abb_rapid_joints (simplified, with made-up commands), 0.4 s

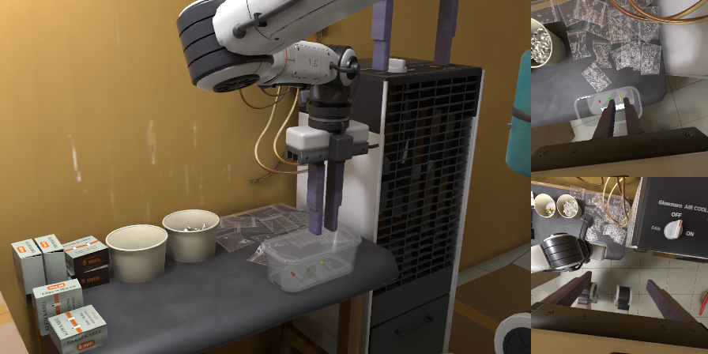R joints 95 24 -81 104 -83 99 -99, 406 -63 343, 0 0 -100, 0 -100 0, 128. L joints 64 19 -88 84 -115 81 62, 457 61 78, 1 0 -100, -8 -100 0, 20. Torso joints 98. Camera -177 616 441, 78 -54 -32, -57 -82 1
T_ROB_R: MoveAbsJ [95.0,24.5,-81.3,104.3,-82.8,99.3,-99.2], v10, fine, tool0;
T_ROB_R: g_MoveTo 128.0;
T_ROB_L: MoveAbsJ [63.8,19.0,-87.9,84.0,-114.8,81.1,61.8], v10, fine, tool0;
T_ROB_L: g_MoveTo 19.9;
Set_torso [98.1];

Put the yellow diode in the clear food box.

T_ROB_L: MoveAbsJ [69.2,20.5,-84.4,89.8,-109.9,88.2,63.9], v200, fine, tool0;
